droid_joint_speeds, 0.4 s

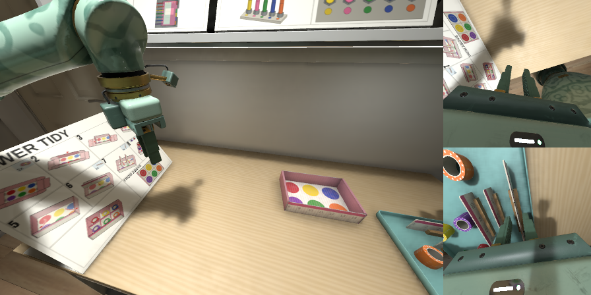R joints 125 65 -121 65 -107 98 -122, 555 -556 858, 0 0 -100, 100 -2 0, 24. L joints 136 50 -87 114 -110 132 -14, 440 213 1056, 1 -1 -100, -56 -83 0, 24. Torso joints 187. Base. Camera 225 18 1238, 82 17 -55, 21 -98 0

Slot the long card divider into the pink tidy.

[-0.11, -0.01, 0.02, -0.03, 0.05, -0.10, 0.03, 0.78, 0.00, 0.00, 0.00, 0.00, 0.00, 0.00, 0.00, 0.78, 0.000, 0.000, 0.000, 0.000]
